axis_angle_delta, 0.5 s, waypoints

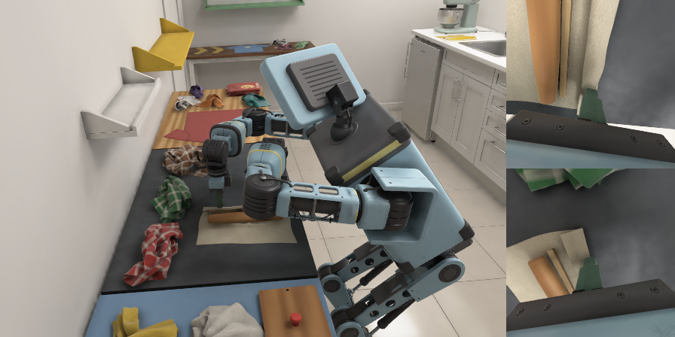R 543 -107 825, 1 -1 -100, -10 -99 0, 0. L 354 -89 826, 0 -1 -100, -10 -99 1, 0. Base. Camera 476 1124 1600, -4 -88 -46, -100 7 -4

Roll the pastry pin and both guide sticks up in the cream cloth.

right position: -0.1 -0.8 -0.1
left position: -0.1 -0.8 -0.1; rotation: -0.80 0.35 -0.49 0.1; gripper: 0.2
base: 0.0 0.0 0.0
